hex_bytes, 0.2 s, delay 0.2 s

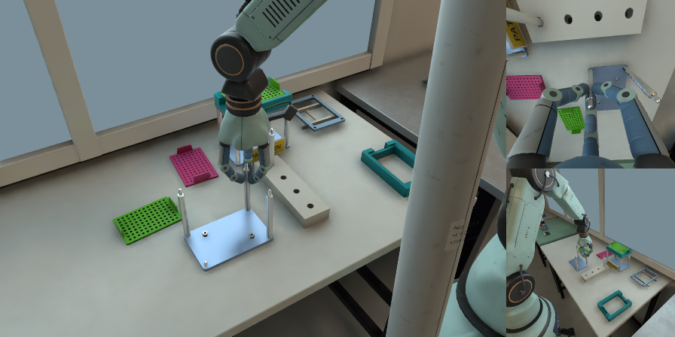R -22 533 628, 0 100 1, -10 1 -100, 6, tips 0 -11 146, 10 5 146, -10 6 145. Base. Camera 634, -1 64 77, 100 2 0

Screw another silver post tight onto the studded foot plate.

8008008008017FFDA6FFF800800800800800800800800800800800800
